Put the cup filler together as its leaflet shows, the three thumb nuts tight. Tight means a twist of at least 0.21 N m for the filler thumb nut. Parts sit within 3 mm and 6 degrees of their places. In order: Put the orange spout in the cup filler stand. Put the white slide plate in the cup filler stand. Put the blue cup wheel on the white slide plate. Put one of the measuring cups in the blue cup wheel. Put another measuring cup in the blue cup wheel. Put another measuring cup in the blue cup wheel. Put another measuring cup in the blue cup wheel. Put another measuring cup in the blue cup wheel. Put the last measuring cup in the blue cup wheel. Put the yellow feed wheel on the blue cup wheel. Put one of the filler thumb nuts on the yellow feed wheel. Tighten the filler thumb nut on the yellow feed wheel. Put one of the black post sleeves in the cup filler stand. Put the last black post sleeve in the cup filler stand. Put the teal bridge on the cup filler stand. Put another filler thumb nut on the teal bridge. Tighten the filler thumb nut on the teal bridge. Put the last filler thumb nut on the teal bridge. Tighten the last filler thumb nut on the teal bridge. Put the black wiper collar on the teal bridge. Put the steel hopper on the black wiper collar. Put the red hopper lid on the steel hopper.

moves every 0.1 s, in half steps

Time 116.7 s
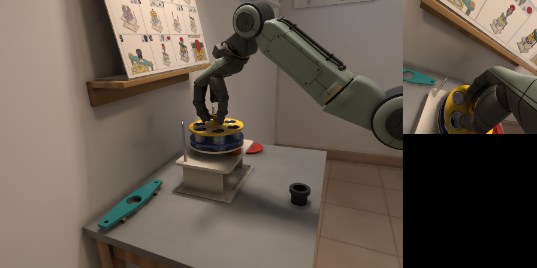C519 R504545419500600500435500576036t519528649i530579649m509587651r487549580e586535360

R525498507
R530502534m499494498
R540502544i500502500m497491498
R550502536m497486497
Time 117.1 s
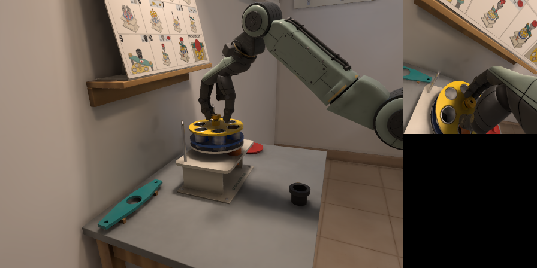C519 R509545425499600500434499575043t519528649i532590651m508590651r487549580e589535360

R553500522m498485496
R531500518i498489499
R491502525i498483498m500501500
R451502509i499486498m501504502
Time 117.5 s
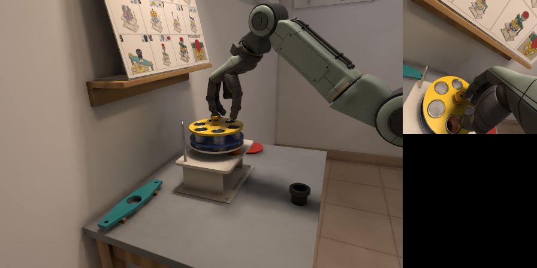C519 R513545430499600500435500576035t519528649i531586650m507579648r487549580e591535362

R428500472i499491498m501505502
R445500445
R489498439i500501500m500501500
R521498463i501505501
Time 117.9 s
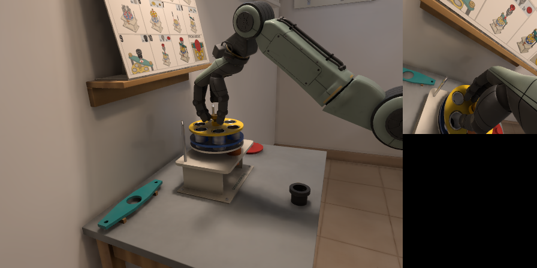C519 R503546420500600500435500576034t519528649i530577649m509586650r487549580e587535360

R525498507i501506501
R528502536m499494499
R540502544m497491498
R550502536m497486497
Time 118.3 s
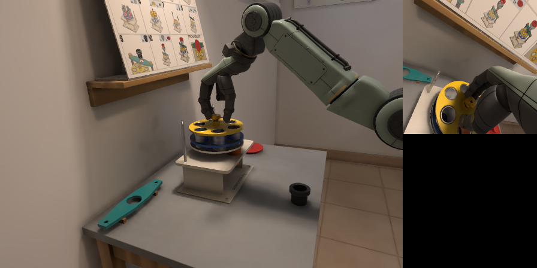C519 R508545424499600500434499575042t519528649i532585650m509593652r487549580e589535360

R553500522i499498500m498485496
R531500518i497490499
R491502525i497483498m500501500
R471502525i498485498m501505501
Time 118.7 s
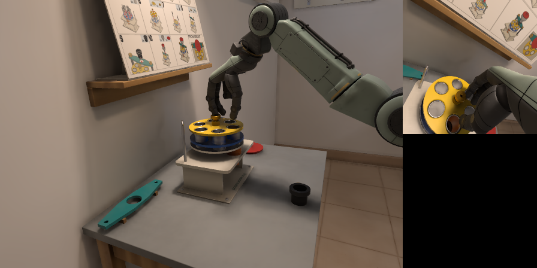C519 R512545430500600500435500576034t519528649i530583650m508580649r487549580e590535362

R479500516i499491499
Ri501500500m500503501
Ri501504501
Ri501505501
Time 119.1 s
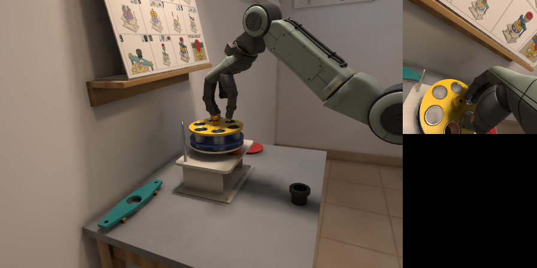C519 R510545431500600500435500576035t519528649i531581650m508584650r487549580e588534364

hold
Ri500502500
hold
R500500500
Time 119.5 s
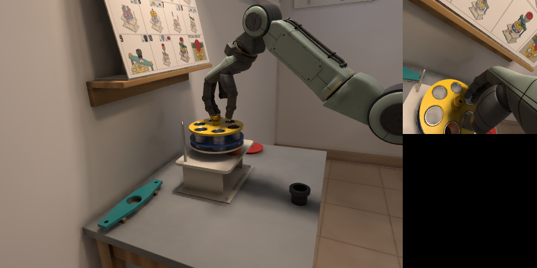C519 R510545431500600500435500576037t519528649i531583650m508584650r487549580e588534364

hold
hold
R465500471
R440500444
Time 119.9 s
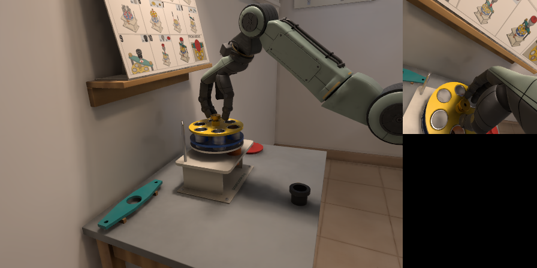C519 R505545427500600500435500576037t519528649i531584650m508584650r487549580e587534363

R465500436
R508500447
R525500485
R528500522m500496499
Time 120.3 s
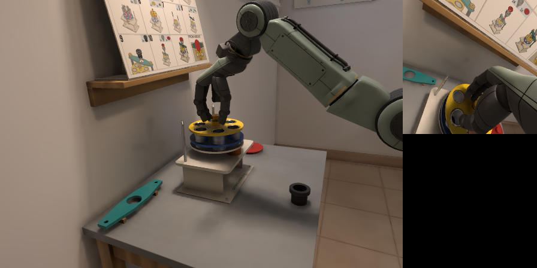C519 R505545420499600500434499575040t519528649i531584650m510590651r487549580e588535359

R535502539
R545502541m498489498
R550502528m498485497
R547502519i498494499m499488497
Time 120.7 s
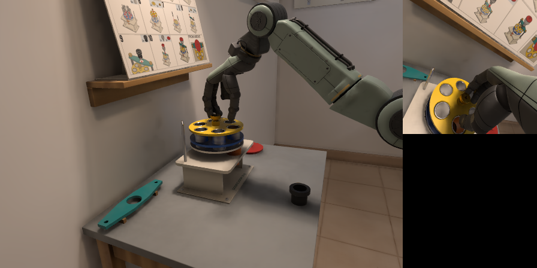C519 R512545427499600500435499576041t519528649i532595651m508581649r487549580e591536361

R512502521i497487498m500498499
R470500521i498485498m500503501
R438500492i499489498m500505501
R431500454
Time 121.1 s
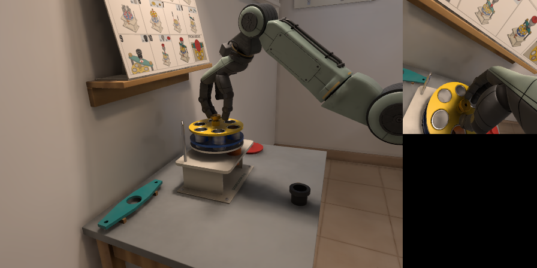C519 R507546429500600500435500576034t519528649i530580649m508582650r487549580e587534363

R467500439i501502501
R510498447i501505501
R527498485i501505501
R526500523
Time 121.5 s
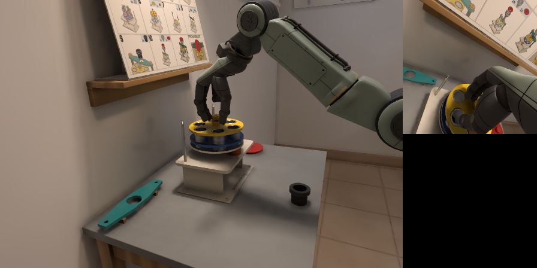C519 R505545419499600500434499575039t519528649i531583650m510590651r487549580e588535359

R533502541m499493499
R545502541m498490498
R552502528m498486497
R551500522m498487497
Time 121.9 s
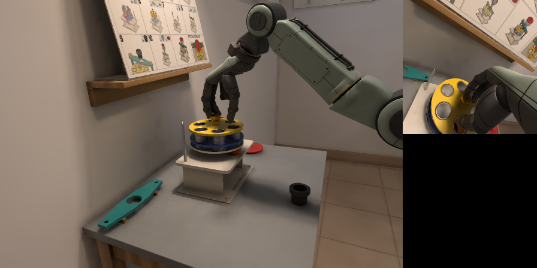C519 R511545426499600500434499575042t519528649i534594651m508585650r487549580e590536361

R515500525i496488499m499495499
R476502528t500501500i497496499
R458502508t500504500i499504499m501498501
R458504484m501498501
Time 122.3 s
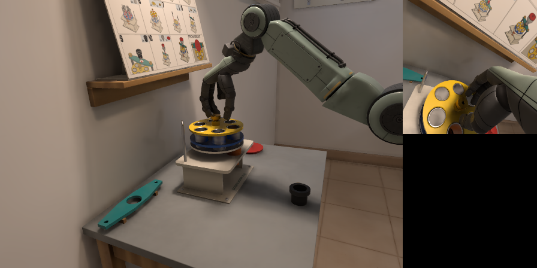C519 R507546430500600500435500576036t519530649i530592650m508579650r487549580e588534364

R475500481t500504500
Rt500500499i500499500
Rt501508498i500494500m500496498r500500498
R502502502t500501500i500499500m500498500r500499500
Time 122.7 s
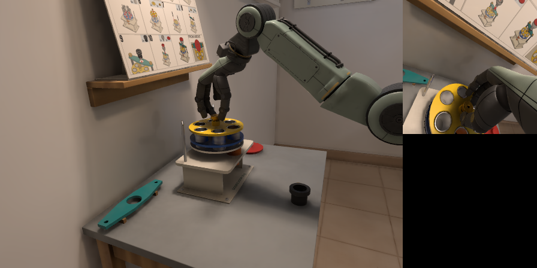C519 R506546428500600500435500576032t520533648i530592650m508577650r487549580e586534363

Rt500503501i500497500m500496500
Rt500495501i500496500m500501501r500500501
Rt500496500i500491500
Ri500490500m500502500
